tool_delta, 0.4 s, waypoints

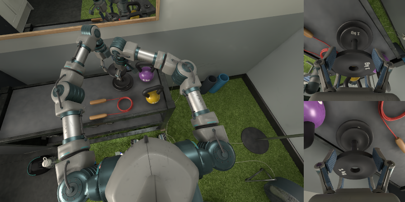R -176 593 452, -12 99 9, -54 1 -84, 80. L -267 591 510, 13 99 -8, 54 0 84, 80. Base. Head -12 66. Camera 1589, 0 92 40, 100 0 0

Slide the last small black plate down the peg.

R496497508500497501498 L492504511500498502498 B500500500
